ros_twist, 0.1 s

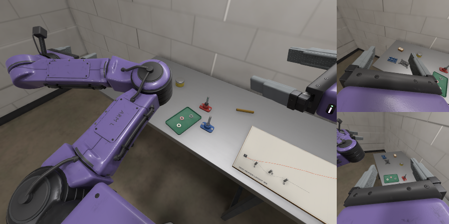R 449 -1 1338, 48 85 -22, 86 -41 30, 94. L 406 612 1228, 91 36 -22, 33 -93 -16, 94. Camera 118 42 1497, 57 36 -74, 53 -85 0

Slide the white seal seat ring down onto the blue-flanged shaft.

right_twist: {linear: {x: 0.000, y: 0.000, z: 0.000}, angular: {x: 0.00, y: 0.00, z: 0.00}}
right_gripper: {position: 0.094}
left_twist: {linear: {x: 0.060, y: -0.117, z: 0.038}, angular: {x: -0.01, y: 0.22, z: -0.40}}
left_gripper: {position: 0.094}
